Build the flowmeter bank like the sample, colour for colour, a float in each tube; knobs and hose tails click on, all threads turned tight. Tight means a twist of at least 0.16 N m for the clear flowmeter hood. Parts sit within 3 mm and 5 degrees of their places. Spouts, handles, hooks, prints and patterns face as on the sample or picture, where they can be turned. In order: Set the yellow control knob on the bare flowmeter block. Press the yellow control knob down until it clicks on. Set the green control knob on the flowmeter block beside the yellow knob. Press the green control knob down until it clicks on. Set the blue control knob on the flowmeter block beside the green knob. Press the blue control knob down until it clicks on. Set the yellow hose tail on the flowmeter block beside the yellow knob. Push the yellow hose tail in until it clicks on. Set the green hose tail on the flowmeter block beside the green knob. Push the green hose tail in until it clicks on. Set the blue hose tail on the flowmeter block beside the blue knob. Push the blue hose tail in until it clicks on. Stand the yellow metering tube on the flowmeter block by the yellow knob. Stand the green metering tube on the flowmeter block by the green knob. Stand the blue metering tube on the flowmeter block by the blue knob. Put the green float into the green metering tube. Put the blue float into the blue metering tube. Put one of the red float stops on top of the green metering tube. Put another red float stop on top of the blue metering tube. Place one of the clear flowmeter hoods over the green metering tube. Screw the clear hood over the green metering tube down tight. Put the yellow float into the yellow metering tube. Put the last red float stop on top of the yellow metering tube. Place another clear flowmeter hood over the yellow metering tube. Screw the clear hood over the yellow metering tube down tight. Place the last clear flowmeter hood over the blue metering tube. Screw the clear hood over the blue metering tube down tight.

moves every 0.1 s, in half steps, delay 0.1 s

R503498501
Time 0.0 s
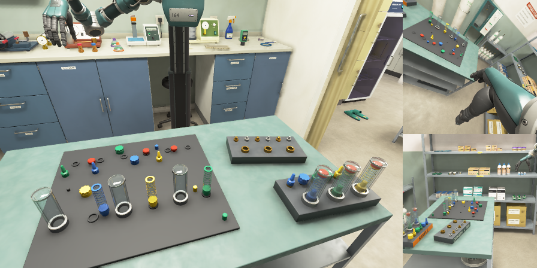C534 R374546473501600500511500401096t515488623i521606624m504606625r487607622l472604602e361544563

hold
Re499504498
R503498501e496508495
Re492512490
Re492516488
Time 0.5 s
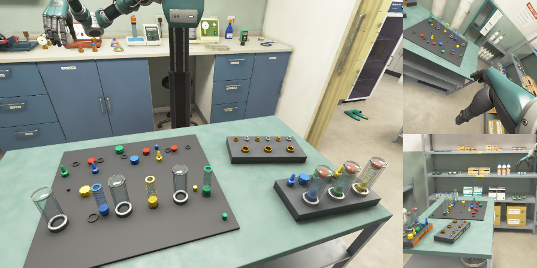C534 R374546473501600500511500401096t515488623i521606624m504606625r487607622l472604602e361544562

Re490518484
Re488518483
Re488518483
Re488518483
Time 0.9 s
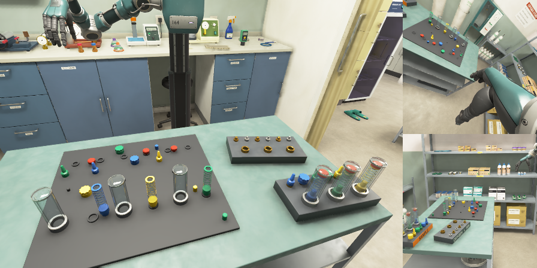C534 R374546473501600500511500401096t515488623i521606624m504606625r487607622l472604602e359548559

Re487518481
Re487520481
Re489520480
Re490518482
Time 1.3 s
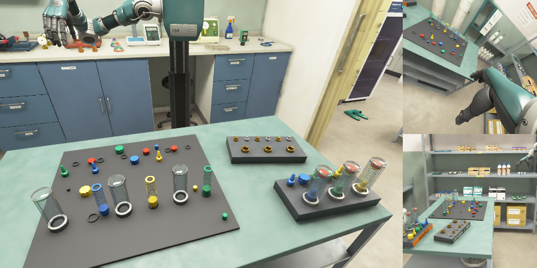C534 R374546473501600500511500401096t515488623i521606624m504606625r487607622l472604602e356552555

Re490516484
Re494514487
R505500502e495512491
Re496510495
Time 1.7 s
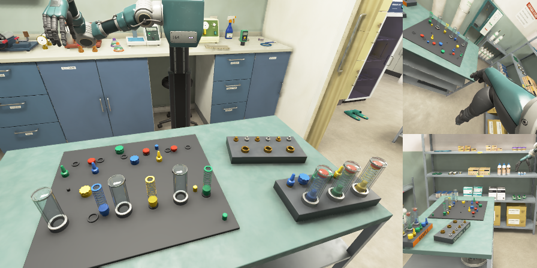C534 R374545473501600500511500401096t515488623i521606624m504606625r487607622l472604602e354554552

hold
hold
hold
hold
hold
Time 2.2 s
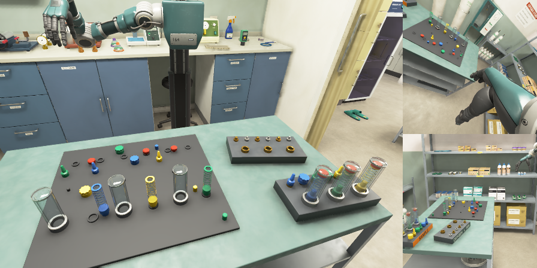C534 R374546473501600500511500401096t515488623i521606624m504606625r487607622l472604602e353555551

B504502503
B512507512
R504500499 B524514523
B535521534
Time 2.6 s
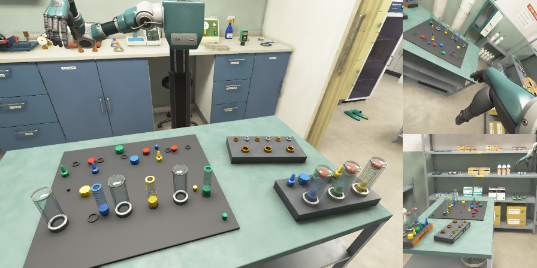C534 R377546470501600500513500401096t515488623i521606624m504606625r487607622l472604602e355555548

B544527542
B550532548
B554534551
B555535553
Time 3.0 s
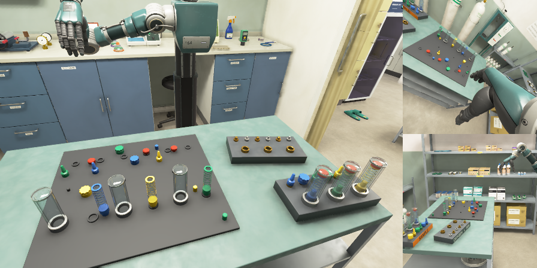C534 R405546440501600501526500403096t515488623i521606624m504606625r487607622l472604602e370555519

B553534552
B549531549
B544527543
B536522535
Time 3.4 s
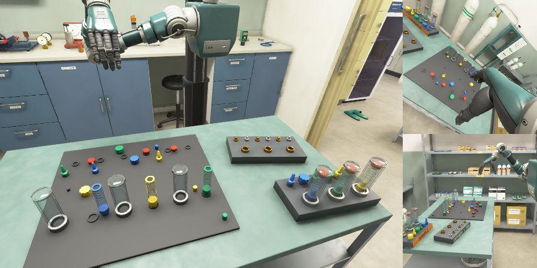C534 R442546411500600501540501408096t515488623i521606624m504606625r487607622l472604602e396555484

B527516525
B515509515
hold
hold
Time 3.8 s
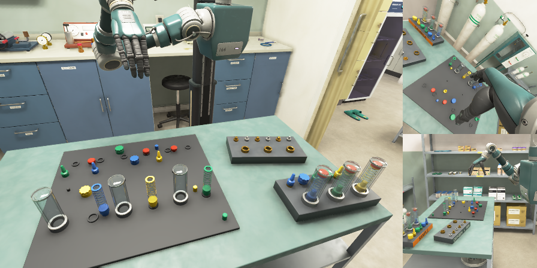C534 R460546400500600501546501411096t515488623i521606624m504606625r487607622l472604602e412556467

hold
hold
hold
hold
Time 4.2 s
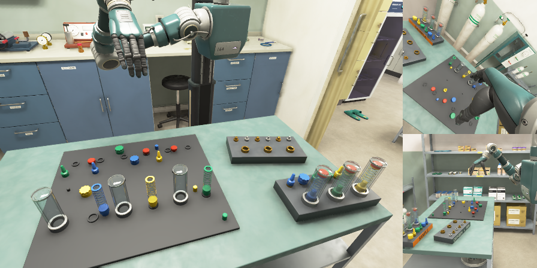C534 R458546402500600501545500411096t515488623i521606624m504606625r487607622l472604602e412555467

hold
hold
hold
hold
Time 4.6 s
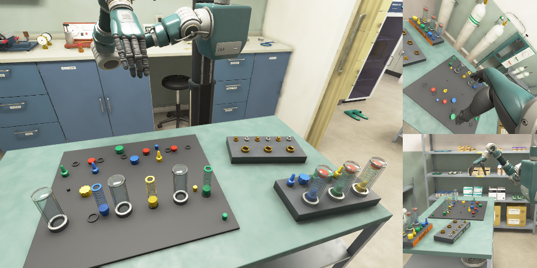C534 R459546401500600501545500411096t515488623i521606624m504606625r487607622l472604602e412555467

Ri501500500r500495501
Rm501500500r500472499l501485506
Ri502500500m502500500r501441477l505454502
Rr502443452l507438477
Rr504470449l505456453
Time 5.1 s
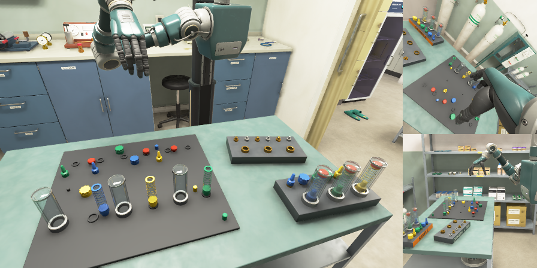C534 R459546401500600501545500411096t515488623i522605624m505606625r486571618l474582609e412555467

Rl502485461
Rl501500480
hold
R503494501t500504501i500493501m500496500r500500499l501500497
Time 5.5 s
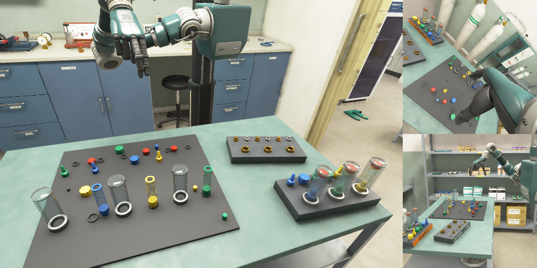C534 R459546401500600501545500411096t515488623i523606624m506606625r490541567l478539563e412555467

R503484501t500510501i500487501m500490500
R499478498t500511501i500486500m500488500
R492486488t500513500i501489500m500488500
R483506474500502500500t500512500i501488500m500488500
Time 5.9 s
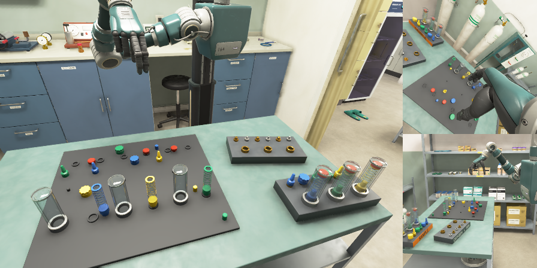C534 R459543401500600501545500411083t515497624i523592625m506597625r490540566l479539560e412554465

R471538457t500512500i500488500m500488500
R462564445498504501500t500511500i500495500m501488500
R460576440t500504500i500496500m501495500
R460578440496504499500t500503500i500498500m500496500
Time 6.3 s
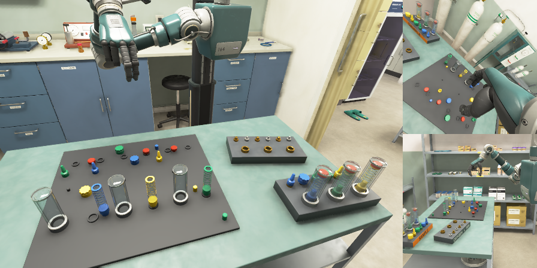C534 R453550392501600501544500410054t515512624i524579625m506581625r490540566l479539560e412555466

R460580440
R460580440498504501500t501516498i499492499m500491498r500500498l500500498e499506509
R462578439498504501500t500502500i500499500m500499500r500499500l500500499e499498503
R462578439496504499500i500502500r500500501l500500501e501496496
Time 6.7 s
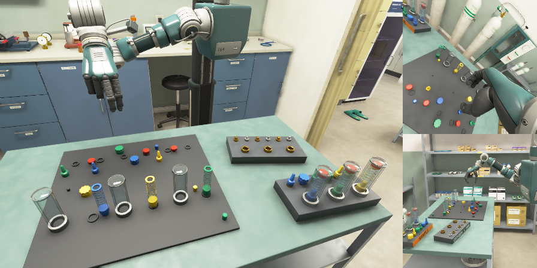C534 R444567379501600500542499409042t515518624i524575625m506576625r490540565l479539559e412558469

R460578438496504499500r500500501l500500501
R460578438
R460576438496504501500
R462576439496504499500
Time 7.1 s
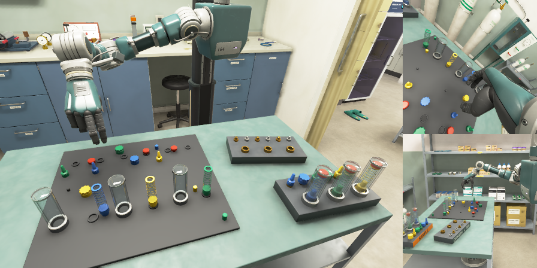C534 R436583366501600499540498408046t515517624i524577625m506577625r490540566l479539560e413556466

R463574441497504499500
R466570448497504499500
R473560463496504501500
R484548478
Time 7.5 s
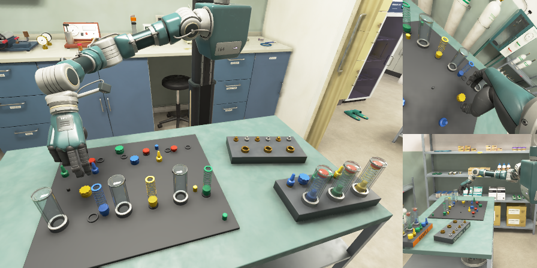C534 R428600354502600498537498407046t515516624i524577625m506577625r490540566l479539560e415552458

R496530493
R501516502
hold
hold
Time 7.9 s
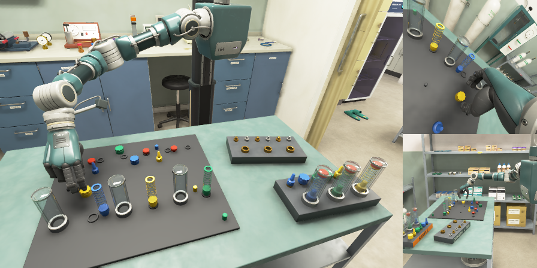C534 R425608350501600497536497407046t515516624i524577625m506577625r490540566l479539560e417554455

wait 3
R502496506
R503494508
hold
hold
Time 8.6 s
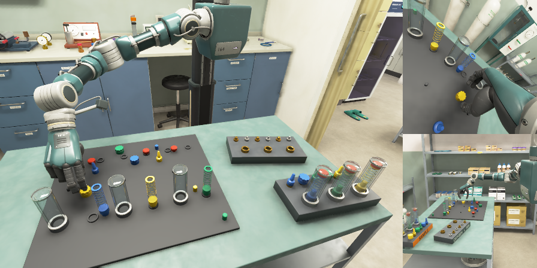C534 R426608351501600497536497407046t515516624i524577625m506577625r490540566l479539560e416554456

hold
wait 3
R501514504t500506500i500496500m500495500
R501530502
R501540502t500506500i500495500m500495500
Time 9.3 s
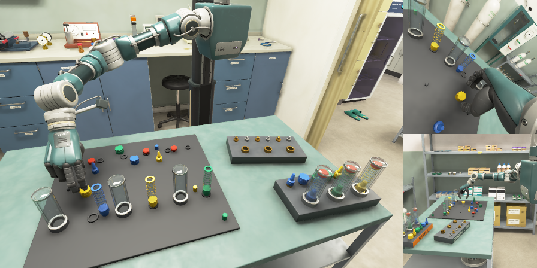C534 R426608351501600497536497407044t515518624i524576625m506576625r490540566l479539560e417554456

R501538502t500504500i500496500m500495500
R501526504t500504500i500496500m500495500
R501510504t500504500i500496500m500495500
Rt500504500i500496500m500495500
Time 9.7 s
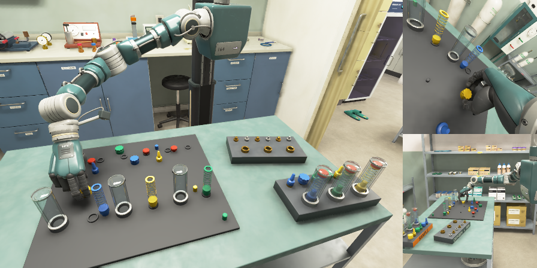C534 R426616350501600497537497407030t515524624i524570625m506569625r490540566l479539560e419559455

Rt500504500i500496500m500495500
Rt499500500i500496500m500500499
Ri500496500m500501499
Rt500504499i500499500m500497499
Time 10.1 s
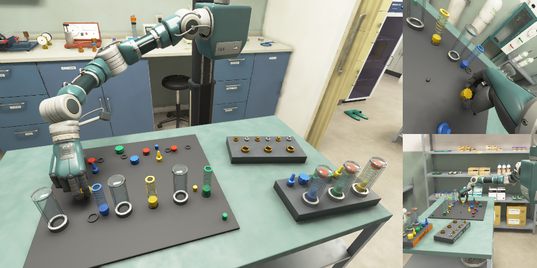C534 R426616350501600497537497407025t515526625i524566625m506565626r490540566l479539560e419559455

Rt501512497i499498499m500494499r500500498l500500499
Rt501513497i499497499m500494499r500500497l501500497
Rt501513497i499495499m500493498r500500497
R501496504t501513497r500500497l501501497
